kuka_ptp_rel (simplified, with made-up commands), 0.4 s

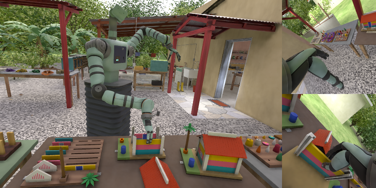R joints 22 30 -31 77 28 -99 124, 473 -354 810, 1 -3 -100, 45 -89 3, 17, tips 12 25 104, 18 55 105, 3 55 105. L joints -12 135 11 115 117 -42 49, 435 354 1231, 0 0 -100, -100 0 0, 81, tips 13 10 103, 18 -89 104, 3 -90 105. Torso joints 367. Base. Camera 679 -1042 1280, -35 90 -27, 92 38 6

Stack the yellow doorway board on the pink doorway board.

R: PTP_REL {A1 -2.70, A2 1.65, A3 5.35, A4 9.56, A5 4.20, A6 -8.27, A7 -1.02}
R: GRIP(17.6)
R: SET_index({index_x 0.3, index_y -0.9, index_z 0.2})
L: PTP_REL {A1 0.13, A2 -0.02, A3 -0.08, A4 0.10, A5 -0.07, A6 -0.01, A7 0.09}
